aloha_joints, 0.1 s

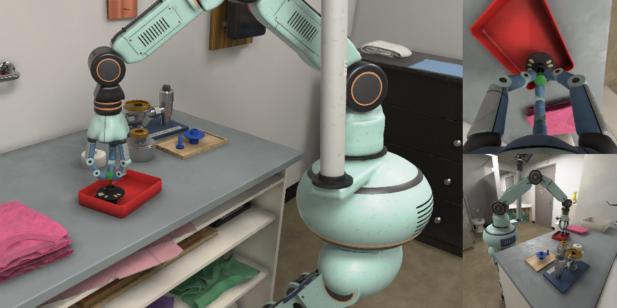R joints -53 41 83 -8 51 -72, 333 463 84, -1 0 -100, -63 77 0, 16, tips 0 -15 146, 14 8 146, -15 8 146. Torso joints 268. Base. Camera -522 1158 607, 55 -74 -39, -79 -61 7
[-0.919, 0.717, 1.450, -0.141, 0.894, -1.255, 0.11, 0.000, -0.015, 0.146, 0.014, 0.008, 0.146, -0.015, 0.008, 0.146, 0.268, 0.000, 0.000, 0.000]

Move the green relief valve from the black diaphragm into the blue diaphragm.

[-0.921, 0.677, 1.442, -0.135, 0.943, -1.262, 0.01, 0.000, -0.007, 0.142, 0.003, 0.002, 0.140, -0.003, 0.002, 0.140, 0.268, 0.000, 0.000, 0.000]
